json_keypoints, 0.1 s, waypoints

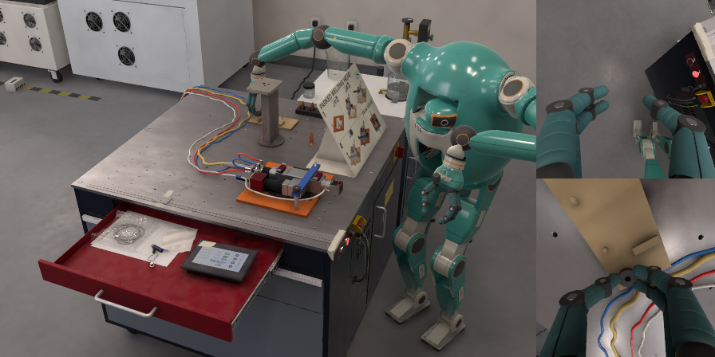R 275 -786 831, 2 0 -100, 100 2 2, 16, tips 0 -16 144, 12 18 146, -12 17 146. L 456 273 944, 37 1 -93, 0 -100 -1, 47, tips 0 33 146, 12 -32 146, -12 -31 146. Base. Camera 1721 1118 2002, -52 -67 -54, -78 63 -3
{"right": {"points": [272.5, -785.9, 950.5, 257.2, -786.0, 830.1, 293.3, -785.4, 830.9], "thumb": [0.0, -15.8, 144.4], "index": [11.5, 17.5, 146.0], "middle": [-11.5, 17.2, 146.0]}, "left": {"points": [411.3, 272.5, 1055.7, 456.2, 239.5, 944.2, 456.3, 306.9, 944.6], "thumb": [0.0, 33.0, 145.6], "index": [11.5, -31.5, 146.5], "middle": [-11.5, -31.4, 146.3]}, "base": [0.0, 0.0, 0.000]}

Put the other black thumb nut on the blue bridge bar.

{"right": {"points": [273.3, -786.5, 978.3, 264.7, -785.8, 858.1, 286.1, -785.5, 858.5], "thumb": [0.0, 2.3, 135.8], "index": [11.5, 1.5, 140.2], "middle": [-11.5, 1.5, 140.1]}, "left": {"points": [410.9, 272.5, 1056.2, 455.8, 239.8, 944.8, 455.8, 306.5, 945.2], "thumb": [0.0, 32.9, 145.2], "index": [11.5, -31.1, 146.5], "middle": [-11.5, -31.3, 146.3]}, "base": [-0.2, -0.2, 0.001]}
